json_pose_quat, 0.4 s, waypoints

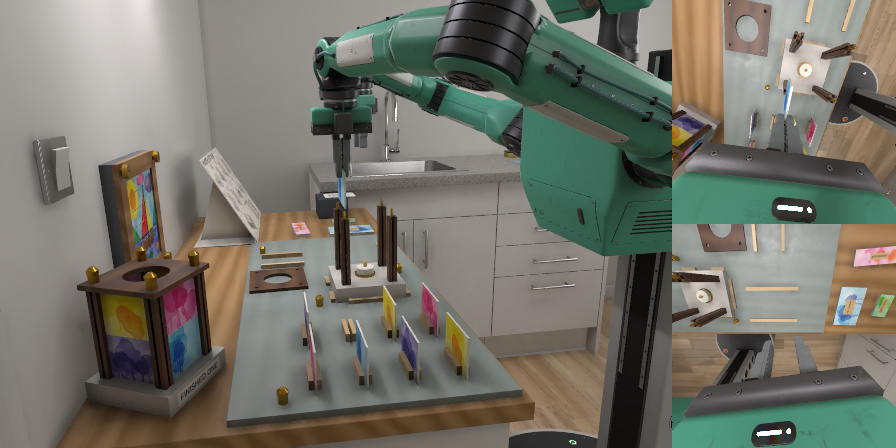R 468 -403 1111, 0 1 -100, 18 -98 -1, 31. L 564 -59 1089, 0 -6 -100, -100 -1 0, 2. Base. Camera 688 881 1225, -11 -96 -25, -99 12 -3
{"right": {"position": [0.468, -0.403, 1.111], "rotation": [0.006, -0.996, -0.090, 0.002], "gripper": 0.031}, "left": {"position": [0.564, -0.059, 1.089], "rotation": [0.023, 0.709, -0.704, 0.022], "gripper": 0.002}, "base": [0.000, 0.000, 0.000]}

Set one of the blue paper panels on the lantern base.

{"right": {"rotation": [0.004, -0.996, -0.088, 0.002]}, "left": {"position": [0.559, -0.120, 1.093], "rotation": [0.031, 0.709, -0.704, 0.033], "gripper": 0.000}}
